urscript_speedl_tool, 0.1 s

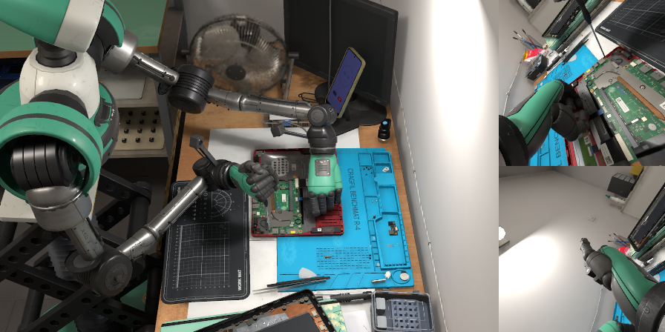R 16 1029 1112, 92 -40 8, 2 -14 -99, 0, tips 54 100 77, 23 46 56, 5 45 53, -12 42 47, -29 41 43. L 86 1236 1176, 0 100 1, 3 -1 100, 1, tips 18 -35 106, 18 -59 108, 7 -44 74, -10 -40 65, -21 -39 59. Base. Camera 1246, -4 68 73, 100 6 0

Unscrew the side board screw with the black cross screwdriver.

speedl(in_tool([0.004, -0.018, -0.005, 0.36, 0.05, 0.15]), a=5) # right
rq_move(255) # right
set_thumb([0.000, 0.000, 0.000]) # right
set_index([0.000, 0.000, 0.000]) # right
set_middle([0.000, 0.000, 0.000]) # right
set_ring([0.000, 0.000, 0.000]) # right
set_little([0.000, 0.000, 0.000]) # right
speedl(in_tool([0.000, 0.000, 0.000, 0.00, 0.00, 0.00]), a=5) # left
rq_move(248) # left
set_thumb([0.000, 0.000, 0.000]) # left
set_index([0.000, 0.000, 0.000]) # left
set_middle([0.000, 0.000, 0.000]) # left
set_ring([0.000, 0.000, 0.000]) # left
set_little([0.000, 0.000, 0.000]) # left
set_base([0.000, 0.000, 0.00])
